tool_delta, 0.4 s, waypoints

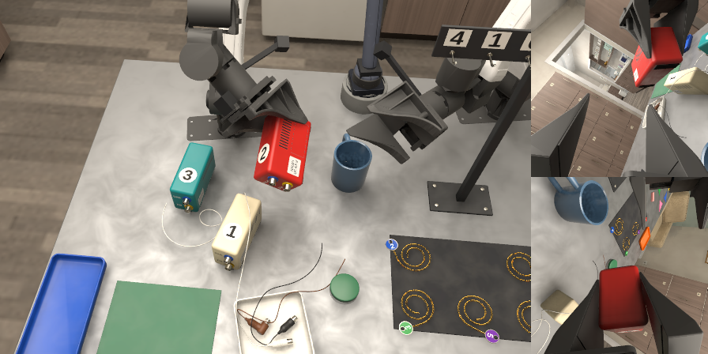R 40 657 562, 64 57 -52, 55 -81 -20, 50. L 154 632 549, -77 -12 -62, -29 94 17, 75. Camera 850, -1 82 57, 100 1 0

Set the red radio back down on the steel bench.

R439414448540478485495 L500500500500500500499
